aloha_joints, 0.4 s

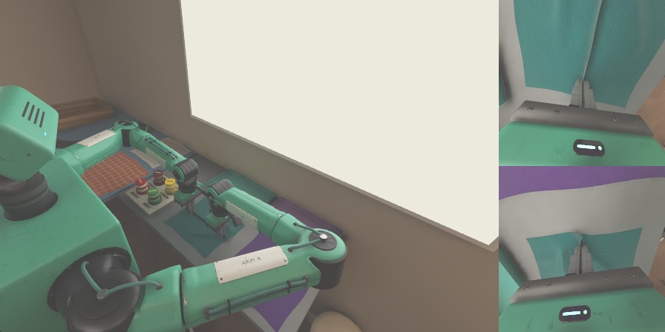R joints 91 35 -101 120 -95 80 -7, 459 -99 14, 0 1 -100, -100 -6 0, 2. L joints 84 32 -94 120 82 -86 1, 454 79 14, 0 0 -100, -100 -6 0, 2. Torso joints 527. Base. Camera 78 -515 725, 64 51 -57, 65 -76 5
[1.467, 0.566, -1.638, 2.094, 1.426, -1.506, 0.026, 0.02, 1.582, 0.608, -1.766, 2.101, -1.661, 1.397, -0.126, 0.02, 0.527, 0.000, 0.000, 0.000]

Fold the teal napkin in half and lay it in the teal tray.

[1.484, 0.569, -1.624, 2.103, 1.444, -1.521, 0.029, 0.03, 1.599, 0.610, -1.751, 2.104, -1.636, 1.411, -0.128, 0.03, 0.527, 0.000, 0.000, 0.000]
